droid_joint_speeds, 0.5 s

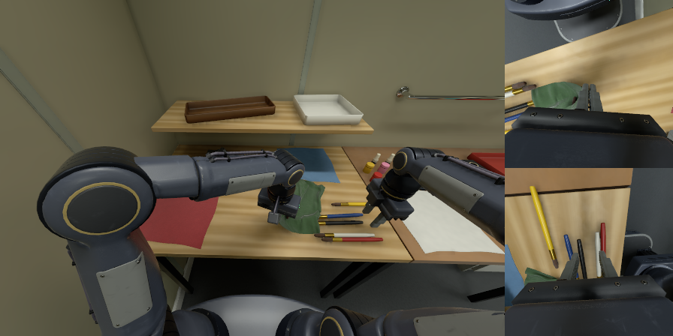R joints 10 -2 -6 105 -20 72 -101, 342 -373 81, 0 0 -100, -100 0 0, 38. L joints -46 33 5 93 -16 71 35, 344 -75 66, 0 0 -100, 39 92 0, 2. Torso joints 310. Base. Head 0 42. Camera 55 -2 550, 74 0 -67, 0 -100 0

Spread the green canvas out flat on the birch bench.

[0.00, 0.00, 0.00, 0.00, 0.00, 0.00, 0.00, 0.65, 0.19, -0.14, 0.05, 0.13, -0.05, -0.02, -0.49, 0.97, 0.000, 0.000, 0.000, 0.000, 0.00, 0.00]
